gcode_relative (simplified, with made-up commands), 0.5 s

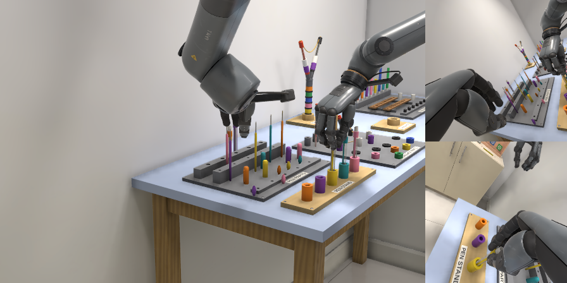R 399 -208 107, 4 3 -100, 46 89 4, 4, tips 17 36 123, 24 57 125, 6 56 125, -13 41 60. L 487 87 207, 17 -48 -86, -50 71 -50, 14, tips 17 -32 124, 25 -62 124, 6 -62 125, -14 -63 121. Camera -12 1062 491, 48 -83 -28, -87 -50 -1

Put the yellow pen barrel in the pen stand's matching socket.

T1 G91 G1 X0.3 Y0.3 Z-2.7 A0.0 B0.0 C0.0 S0.7
T1 M100 (thumb) 0.0 -4.7 1.7
T1 M100 (index) 0.1 0.9 0.6
T1 M100 (middle) 0.0 2.7 1.6
T2 G91 G1 X0.0 Y0.0 Z0.0 A0.0 B0.0 C0.0 S13.8
